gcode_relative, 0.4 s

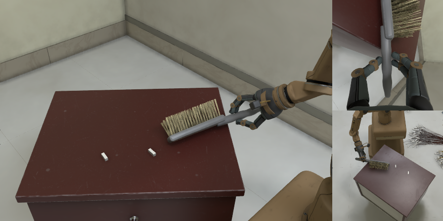R 414 -180 25, 69 28 -67, 72 -20 66, 16, tips 0 -17 121, 10 14 122, -10 13 123. Camera 0 439 609, 59 -52 -62, -67 -75 -1

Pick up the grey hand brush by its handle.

G91 G1 X-0.4 Y0.2 Z1.5 A2.6 B11.5 C-0.6 S1.0
